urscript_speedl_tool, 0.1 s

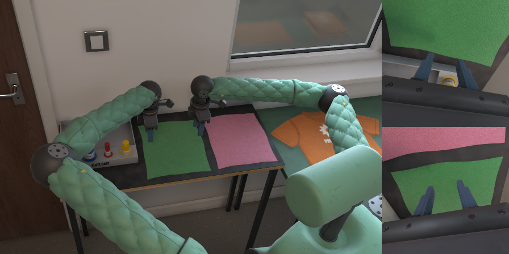R 102 1096 1169, 0 100 -1, 31 -1 -95, 45. L -91 1102 1128, 0 100 -1, 22 0 -98, 45. Base. Camera 1188, 5 68 73, 100 -7 0

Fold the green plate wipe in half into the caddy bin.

speedl(in_tool([0.010, -0.003, 0.020, -0.02, 0.00, 0.27]), a=5) # right
rq_move(151) # right
speedl(in_tool([0.002, 0.005, 0.003, 0.00, 0.00, 0.00]), a=5) # left
rq_move(150) # left
set_base([0.000, 0.000, 0.00])
